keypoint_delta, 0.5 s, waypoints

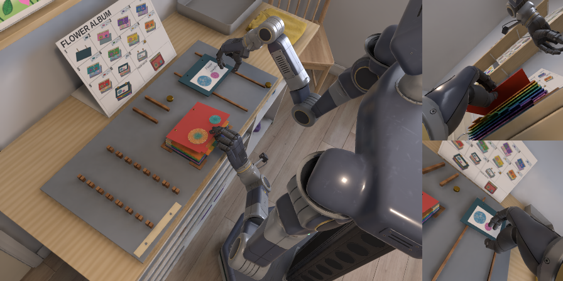R 122 813 876, 0 100 0, -84 0 54, 30, tips 15 24 124, 23 69 125, 7 69 125, -10 40 66, -22 39 59. L 73 851 609, -83 1 56, -6 99 -11, 0, tips 14 -42 123, 21 -53 125, 5 -51 125, -10 -43 56, -22 -42 51. Base. Camera 941, 6 83 56, 100 -7 0

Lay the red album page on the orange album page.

R500500500t500501500i500500500m500500501r500500500l500500500 L499503500500504499501495500t500468482i498517491m500518488r500500500l500500500 B500500500
